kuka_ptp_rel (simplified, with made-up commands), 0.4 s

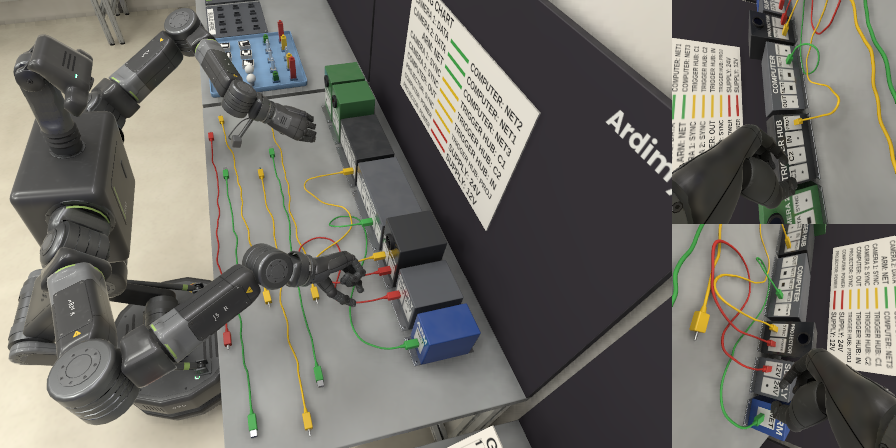R joints 135 73 -123 106 71 -44 -22, 575 -403 1007, 52 -48 -71, 66 75 -3, 10, tips 15 29 124, 15 64 126, 6 43 74, -10 41 66, -22 39 59. L joints 121 35 -107 112 52 -66 26, 576 117 1006, 53 46 -71, -66 75 0, 11, tips 15 -29 124, 15 -65 125, 6 -44 74, -10 -41 66, -21 -39 60. Torso joints 213. Base. Camera 431 -820 1777, 15 61 -78, 97 -23 0

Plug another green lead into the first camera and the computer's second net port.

R: PTP_REL {A1 0.68, A2 3.50, A3 0.06, A4 3.69, A5 -5.95, A6 -3.46, A7 5.85}
R: GRIP(9.5)
L: PTP_REL {A1 0.39, A2 1.18, A3 -0.32, A4 3.96, A5 -1.11, A6 -5.41, A7 4.89}
L: GRIP(10.0)
